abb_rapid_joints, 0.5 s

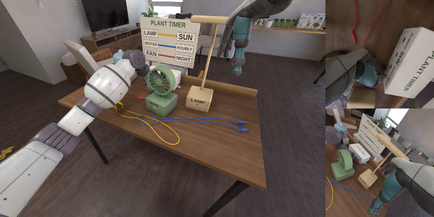R joints 132 53 -66 122 74 -98 64, 672 -172 304, 0 0 -100, 100 0 0, 119, tips 21 -14 152, 30 130 154, 6 130 155. L joints 91 24 -40 82 68 -84 159, 927 33 52, 46 -83 -32, 22 -25 94, 0, tips 26 -54 151, 28 -79 157, 9 -54 93. Torso joints 295. Base. Camera 257 6 453, 75 5 -66, 7 -100 0
T_ROB_R: MoveAbsJ [131.7,52.7,-66.4,121.6,73.7,-98.0,64.0], vmax, fine, tool0;
T_ROB_R: g_MoveTo 119.0;
T_ROB_R: Set_thumb [21.3,-13.5,151.9];
T_ROB_R: Set_index [30.0,129.6,153.6];
T_ROB_R: Set_middle [5.7,130.2,154.5];
T_ROB_L: MoveAbsJ [91.1,24.4,-39.6,82.2,67.6,-84.4,158.9], vmax, fine, tool0;
T_ROB_L: g_MoveTo 0.0;
T_ROB_L: Set_thumb [25.9,-53.9,150.6];
T_ROB_L: Set_index [28.3,-79.4,157.2];
T_ROB_L: Set_middle [8.6,-54.3,92.7];
Set_torso [295.4];
Set_base [0.0,0.0,0.0];

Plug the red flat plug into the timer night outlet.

T_ROB_L: MoveAbsJ [90.8,24.7,-39.5,82.6,67.6,-84.4,159.0], vmax, fine, tool0;
T_ROB_L: Set_thumb [28.9,-67.6,144.6];
T_ROB_L: Set_index [28.1,-63.3,152.6];
T_ROB_L: Set_middle [8.6,-54.3,93.3];
Set_base [0.1,0.0,0.0];
